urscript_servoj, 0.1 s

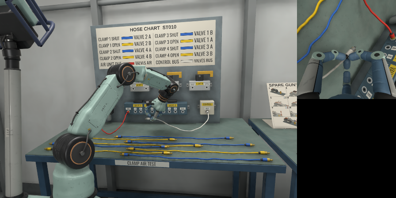R joints 36 32 71 38 81 -60, 518 -211 91, 19 50 -84, 94 14 30, 7, tips 0 -11 132, 12 7 130, -7 5 133. Torso joints 151. Base. Camera -706 -402 463, 97 16 -19, 15 -99 -4
servoj([0.6270, 0.5513, 1.2337, 0.6712, 1.4103, -1.0392])
rq_move(243)
set_thumb([0.000, -0.011, 0.132])
set_index([0.012, 0.007, 0.130])
set_middle([-0.007, 0.005, 0.133])
set_torso([0.151])
set_base([0.000, 0.000, 0.0000])

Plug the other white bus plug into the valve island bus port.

servoj([0.6699, 0.5240, 1.2590, 0.7276, 1.3610, -0.9556])
rq_move(255)
set_thumb([0.000, -0.008, 0.131])
set_middle([-0.003, 0.002, 0.129])
